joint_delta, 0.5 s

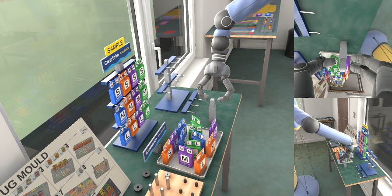R joints 74 58 -109 88 -48 21 -70, 685 -378 108, -10 49 -86, -98 -19 0, 39, tips 0 -32 158, 15 30 160, -15 30 160. Torso joints 917. Base. Camera 325 494 692, 57 -65 -50, -80 -59 -13

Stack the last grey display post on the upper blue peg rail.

R463476505485532483507499t500500501i500500500m500500500 B500500500
